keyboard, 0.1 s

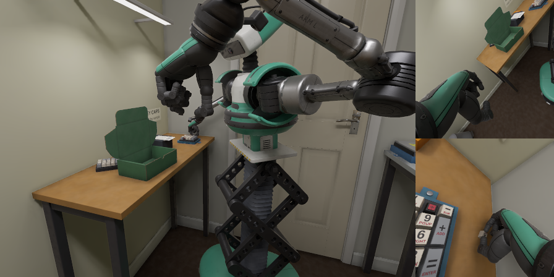R -98 386 1518, 14 98 15, -73 0 69, 4, tips 18 32 107, 18 59 108, 6 43 74, -10 40 66, -21 39 60. L -35 66 391, -1 100 0, 79 1 -62, 16, tips 17 -25 107, 17 -69 108, 7 -43 74, -10 -40 66, -21 -39 60. Base. Camera 392, 0 26 97, 100 0 0

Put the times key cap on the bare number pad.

R> x4 thumb 0 1 -1 index 0 -1 -1 L> x1
